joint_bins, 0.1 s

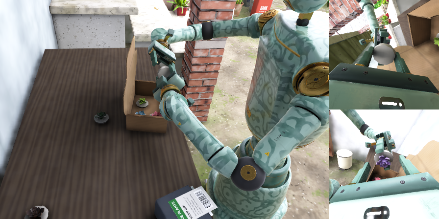R joints 71 37 -64 86 -54 66 -132, 526 -30 205, -12 98 -13, 80 17 58, 82. L joints 54 35 -50 101 132 -42 -3, 522 0 200, 16 -99 -3, 65 13 -75, 57. Torso joints 275. Base. Camera 547 836 721, -3 -77 -64, -100 -2 8

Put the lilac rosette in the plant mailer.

128 124 127 128 127 124 131 190 128 128 128 128 128 128 128 130 128 128 128 128
